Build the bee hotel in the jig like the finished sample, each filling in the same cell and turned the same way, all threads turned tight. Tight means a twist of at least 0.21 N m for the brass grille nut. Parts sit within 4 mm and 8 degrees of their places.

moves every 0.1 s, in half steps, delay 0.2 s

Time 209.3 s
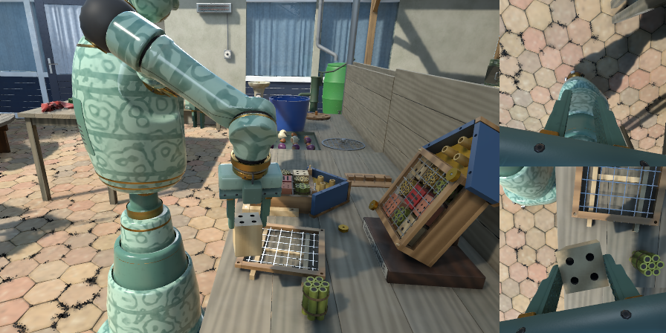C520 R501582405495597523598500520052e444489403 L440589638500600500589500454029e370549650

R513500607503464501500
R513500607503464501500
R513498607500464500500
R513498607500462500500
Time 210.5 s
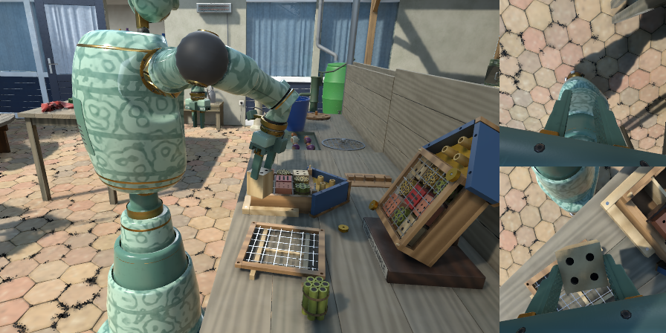C520 R509582474479597511551501586052e487511409 L440589638500600500589500454029e370549650

R513498607502464499500
R513500604500464500500
R512512595500466500500
R510526580500472500500
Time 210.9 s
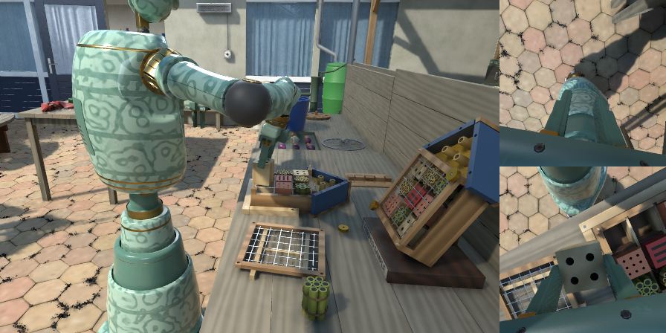C520 R512582499476597505522500597052e506531426 L440589638500600500589500454029e370549650

R506536549502484499500
R500538519502492499500
R498524501
R499508498
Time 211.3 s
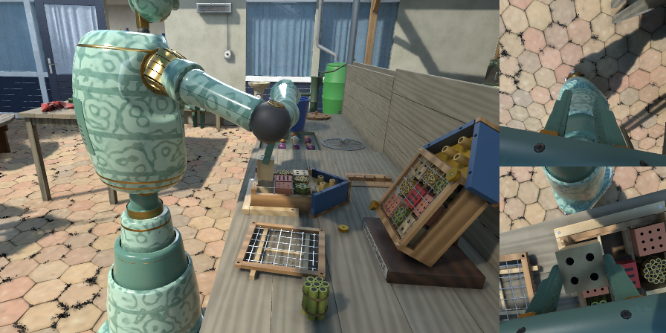C520 R514588511476597502509500600052e512540439 L440589638500600500589500454029e370549650

hold
hold
R499500498500502500500
R499504496
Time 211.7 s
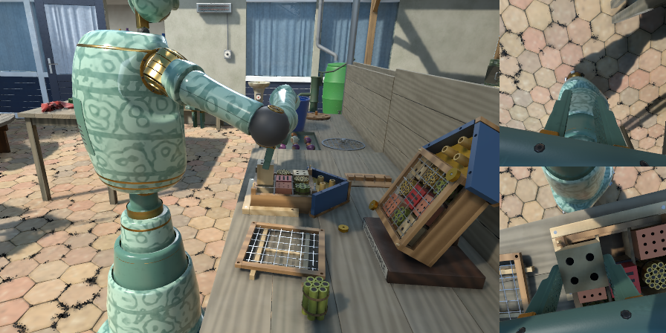C520 R513590511476597502508500600052e511541439 L440589638500600500589500454029e370549650

R501514497
R500524500
R497528499
R499528498
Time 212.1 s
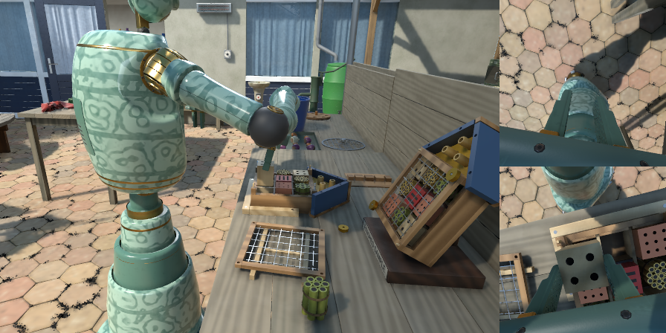C520 R514592511476597502509500600052e511542439 L440589638500600500589500454029e370549650

R500524500
R500522500
R499526498
R499532498
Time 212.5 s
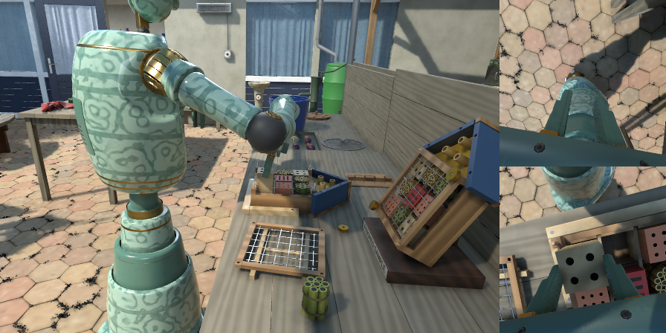C520 R514598511476597502509500600052e509545439 L440589638500600500589500454029e370549650

R499536498
R500536500
R498530501
R500520500
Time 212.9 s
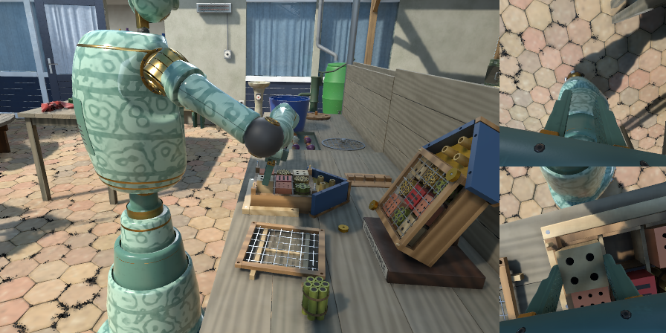C520 R513606510476597502509500600052e508549439 L440589638500600500589500454029e370549650

hold
R500500500
hold
hold
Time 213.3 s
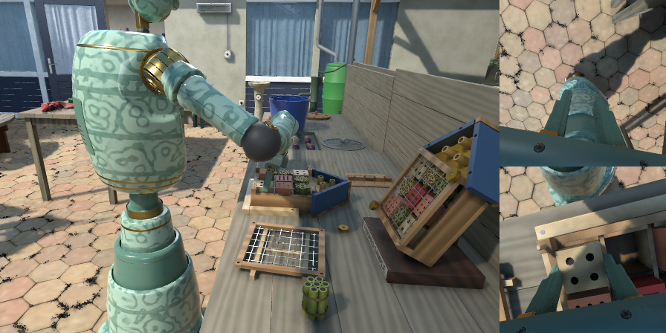C520 R513609511476597502509500600052e507550439 L440589638500600500589500454029e370549650

R500500500500500500510
R499500498500500500508
hold
R500500500
R500488500
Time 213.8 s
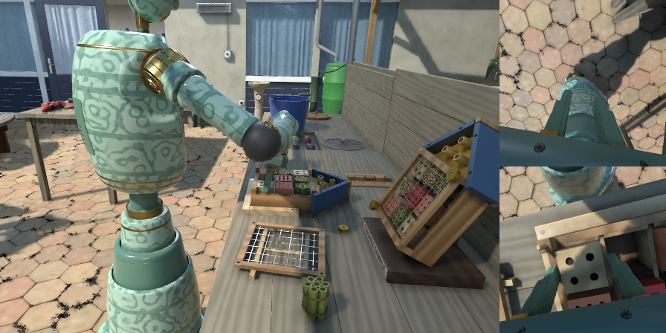C520 R513610511476597502509500600060e507550439 L440589638500600500589500454029e370549650

R500468500
R500446493
R502430482
R508438454500502500500
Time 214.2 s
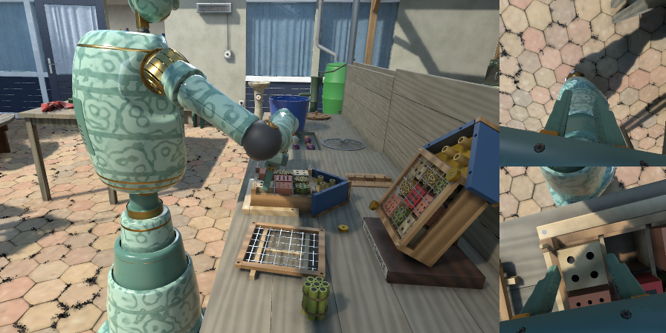C520 R513605510476597502509500600060e508547438 L440589638500600500589500454029e370549650

R515468421
R517492398500504500514
R518500392
R520500393498502501500
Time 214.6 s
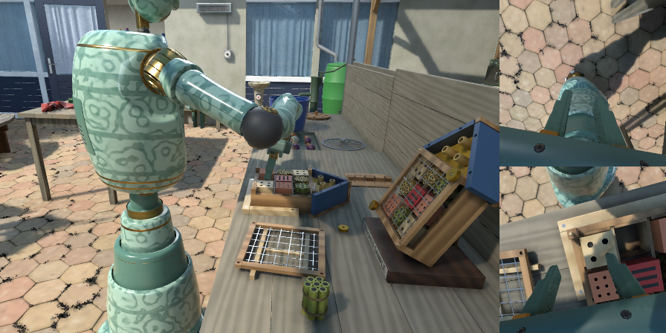C520 R516595498476597503510500599060e504536426 L440589638500600500589500454029e370549650

R520498393498504501500
R520498393
R519498394500502500500
R519498394500504500500
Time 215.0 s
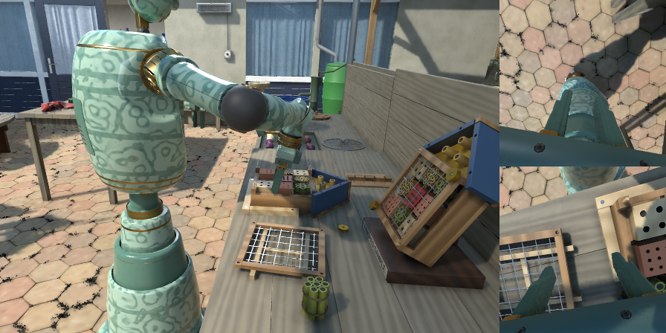C520 R520595475476597503513500599074e494521413 L440589638500600500589500454029e370549650

R520498393
R520498393500502500500
R518500392498502501500
R518500392498504501500e477476491
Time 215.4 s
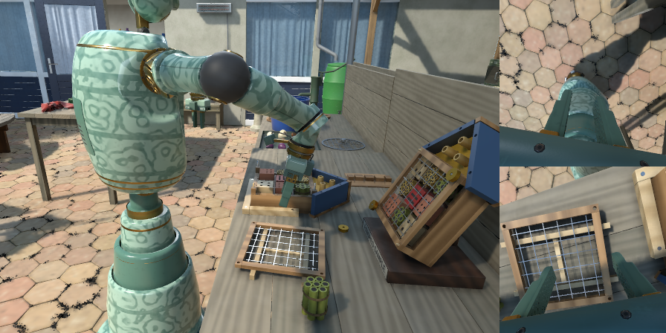C520 R525595452476597504515499599074e487508409 L440589638500600500589500454029e370549650

R519498394e480488492
R520498393499504498500
R519500394
R519500394500504500500
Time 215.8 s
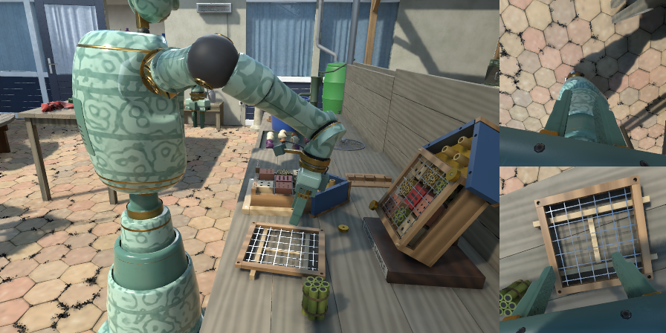C520 R529595429476597505518500598074e483504407 L440589638500600500589500454029e370549650

R520498396
R520498396498502501500
R519500401497502499500
R514500416497502499500
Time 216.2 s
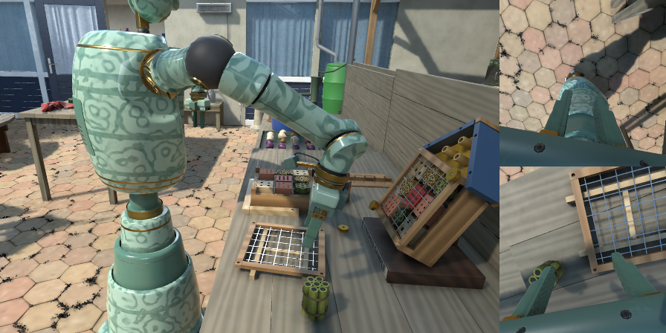C520 R535595403476597506521499598074e484507408 L440589638500600500589500454029e370549650

R511500440
R507500464500502500500
hold
hold
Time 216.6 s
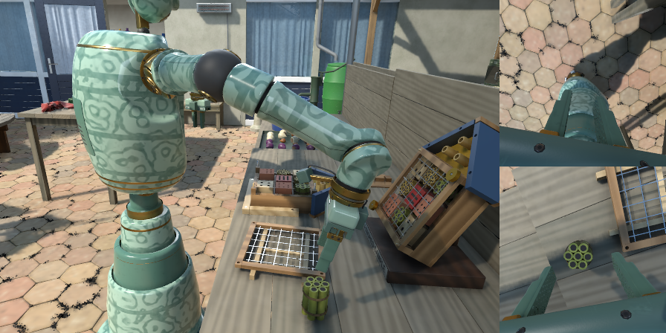C520 R537595390476597506522500598074e488513409 L440589638500600500589500454029e370549650

hold
hold
R496520501
R491544501
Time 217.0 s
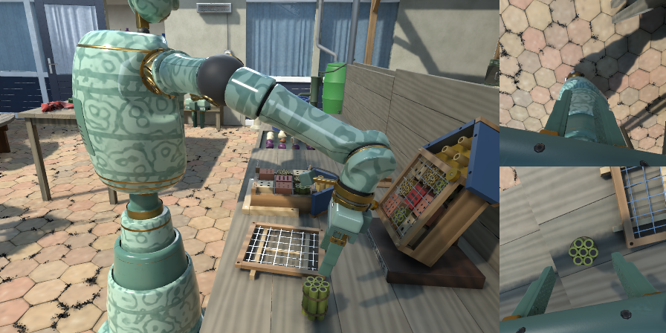C520 R537595389476597506522500597074e488513409 L440589638500600500589500454029e370549650

R489562502
R489566502
R494556502
R497540502
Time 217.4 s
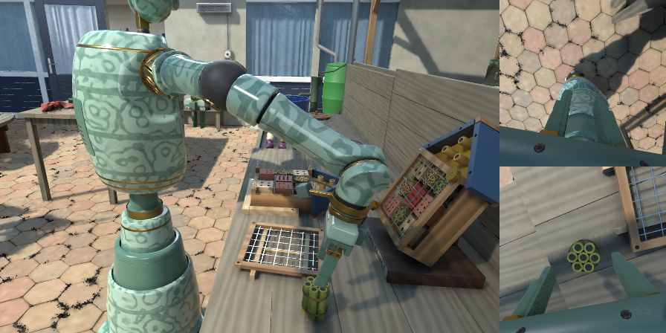C520 R536605390476597506522500597074e490518410 L440589638500600500589500454029e370549650

R498522501
hold
hold
hold
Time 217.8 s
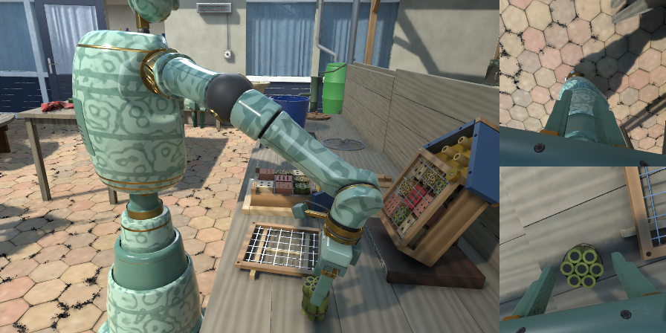C520 R535613390476597506522500597074e491522411 L440589638500600500589500454029e370549650

hold
R500498500500500500471
R500496500
R500482500
R500462500
R500438500500498500492
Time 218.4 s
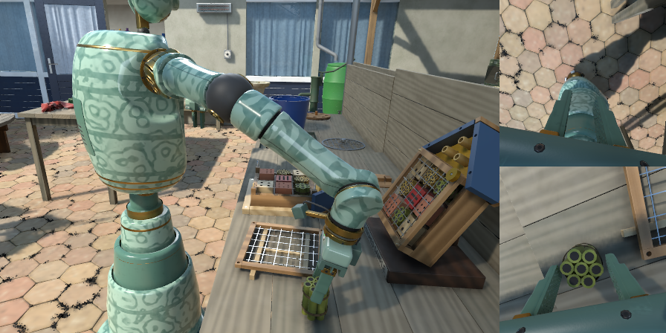C520 R535612390476597506522500597050e491520411 L440589638500600500589500454029e370549650

R498418501
R499404503500500500500
R498400511500502500500
R493416540500506500500
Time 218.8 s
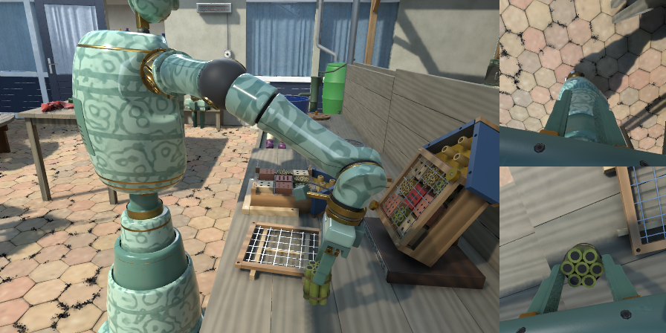C520 R535595390477597505522500598050e486510408 L440589638500600500589500454029e370549650

R488442573500510500500
R483470595501514502500
R484490606501516502500
R485500611503516501500
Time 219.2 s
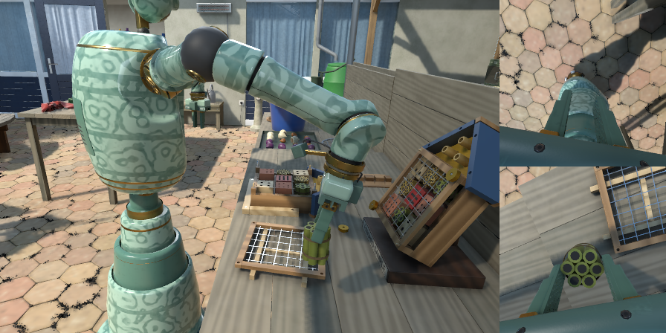C520 R534582401478597505527501596050e479498407 L440589638500600500589500454029e370549650

R485502611503514501500
R485502611503514501500
R485502611500516500500
R483502609500516500500
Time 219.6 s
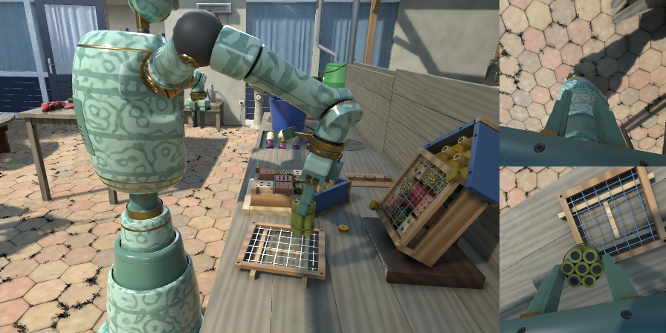C520 R530582424478597508537501593050e479495408 L440589638500600500589500454029e370549650

R485502611503516501500
R485502611503516501500
R485502611502514499500
R483500609502514499500e529550505
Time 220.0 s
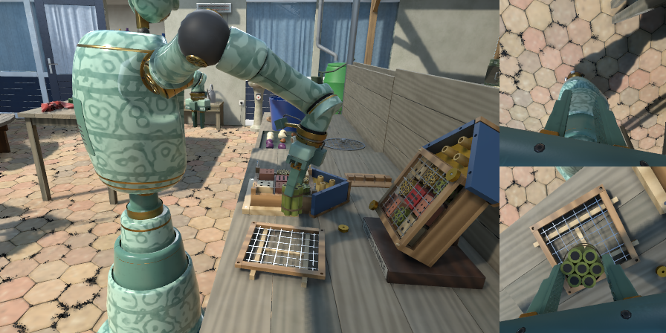C520 R526582447479597511548501588050e482497409 L440589638500600500589500454029e370549650

R485500608503516501500
R485500608503516501500
R485500608500516500500
R485500608500516500500
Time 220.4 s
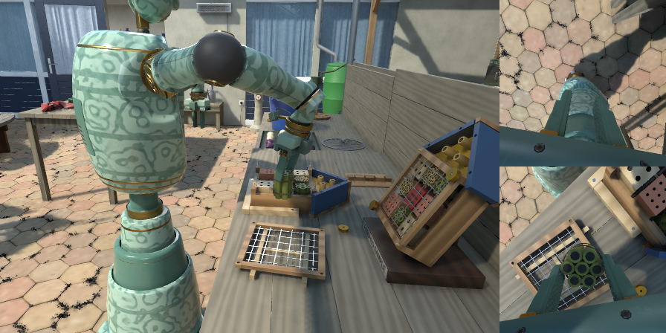C520 R522582473480597514558500582050e490510411 L440589638500600500589500454029e370549650

R485500608500516500500
R485500608502516499500
R485500611502516499500
R483500609500514500500
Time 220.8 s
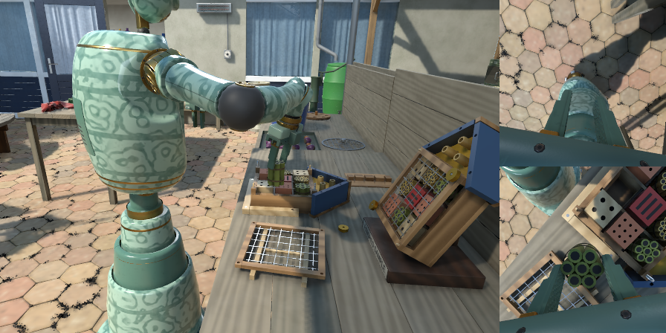C520 R519582494482597515566501575050e500534421 L440589638500600500589500454029e370549650

R484502606500514500500
R485514596503514501500
R488526580503512501500
R491534549500508500500
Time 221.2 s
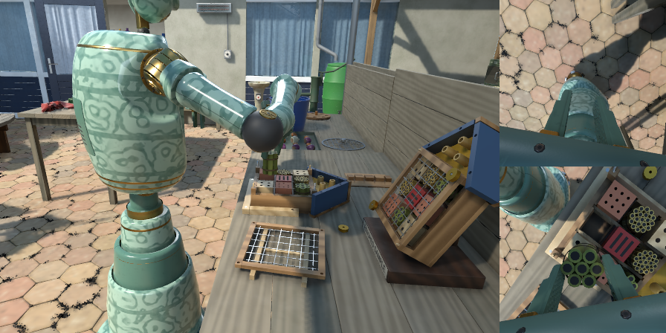C520 R516582517483597517573501568050e510546440 L440589638500600500589500454029e370549650

R497536521
R498526504
hold
hold
